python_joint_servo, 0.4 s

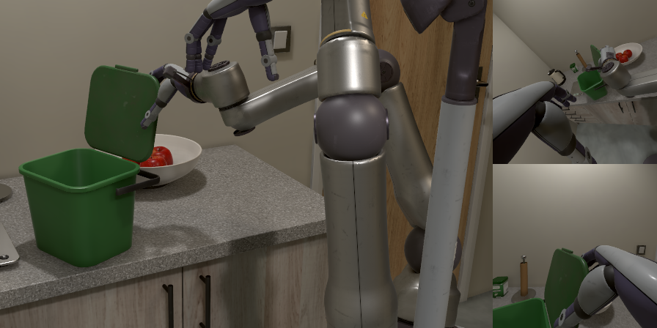R joints -35 25 100 -101 63 143, 629 -88 314, 73 7 -68, 50 -73 46, 101, tips 16 -7 137, 28 110 138, 6 111 138, -17 111 134. L joints -68 9 56 -45 111 43, 295 126 468, 0 0 -100, -100 0 0, 106, tips 17 12 136, 28 -115 137, 6 -116 138, -18 -116 134. Camera -217 1059 685, 44 -83 -34, -88 -47 2
right.servo_j([-0.616, 0.432, 1.738, -1.756, 1.106, 2.501])
right.gripper.move(0.101)
right.move_thumb(0.016, -0.007, 0.137)
right.move_index(0.028, 0.110, 0.138)
right.move_middle(0.006, 0.111, 0.138)
right.move_ring(-0.017, 0.111, 0.134)
left.servo_j([-1.195, 0.159, 0.971, -0.783, 1.929, 0.759])
left.gripper.move(0.106)
left.move_thumb(0.017, 0.012, 0.136)
left.move_index(0.028, -0.115, 0.137)
left.move_middle(0.006, -0.116, 0.138)
left.move_ring(-0.018, -0.116, 0.134)

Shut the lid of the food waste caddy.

right.servo_j([-0.650, 0.568, 1.652, -1.889, 1.082, 2.502])
right.gripper.move(0.102)
right.move_thumb(0.016, -0.008, 0.137)
right.move_middle(0.005, 0.110, 0.138)
left.servo_j([-1.194, 0.159, 0.971, -0.782, 1.929, 0.758])
